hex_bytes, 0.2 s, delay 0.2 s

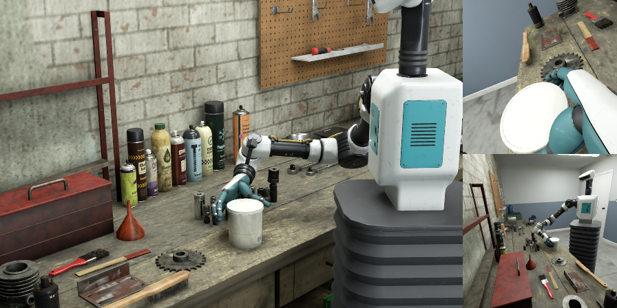R 26 690 1736, 39 49 -78, -91 6 -41, 96, tips 16 -27 114, 21 121 115, 4 121 116, -13 122 112, -28 118 92. Camera 783, 0 29 96, 100 2 0

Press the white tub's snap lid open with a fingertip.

7ED803821748925856000800800800800800800800800800800800800800800800
